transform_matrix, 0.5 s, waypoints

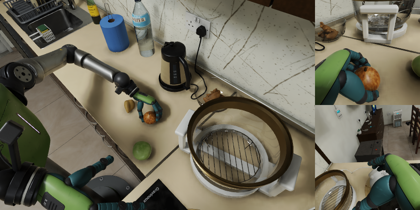R 479 -213 423, 67 41 -62, 53 -85 0, 96, tips 15 -12 123, 21 106 124, 4 106 125, -13 107 122, -28 104 102. L 502 194 17, 3 -60 -80, -98 14 -15, 54, tips 15 -11 125, 21 -80 125, 4 -82 126, -12 -76 122, -28 -78 109. Camera 579 -335 815, -4 60 -80, 99 -8 -11
right matrix: 0.528 0.525 0.668 0.479 0.330 -0.851 0.409 -0.213 0.783 0.005 -0.622 0.423; gripper: 0.096; thumb: 0.015 -0.012 0.123; index: 0.021 0.106 0.124; middle: 0.004 0.106 0.125; ring: -0.013 0.107 0.122; little: -0.028 0.104 0.102
left matrix: -0.204 -0.979 0.032 0.502 -0.786 0.144 -0.601 0.194 0.583 -0.147 -0.799 0.017; gripper: 0.054; thumb: 0.015 -0.011 0.125; index: 0.021 -0.080 0.125; middle: 0.004 -0.082 0.126; ring: -0.012 -0.076 0.122; little: -0.028 -0.078 0.109

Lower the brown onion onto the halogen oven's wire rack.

right matrix: 0.528 0.525 0.668 0.479 0.330 -0.851 0.408 -0.213 0.783 0.005 -0.622 0.423
left matrix: -0.201 -0.979 0.032 0.507 -0.784 0.141 -0.605 0.194 0.587 -0.147 -0.796 0.040; gripper: 0.036; thumb: 0.016 -0.028 0.123; index: 0.020 -0.065 0.123; middle: 0.004 -0.071 0.124; ring: -0.012 -0.072 0.122; little: -0.028 -0.073 0.109
